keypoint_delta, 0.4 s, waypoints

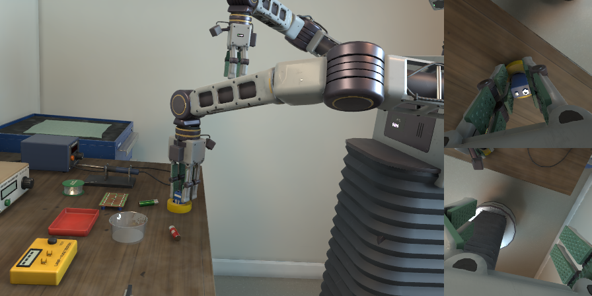R 41 50 1083, 0 100 0, -8 0 100, 112. L -67 346 911, 1 100 1, 82 0 -58, 25. Camera 389, 2 23 97, 100 -10 0

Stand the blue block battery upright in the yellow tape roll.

R500500500500500500500500500 L499500500515499491487499511
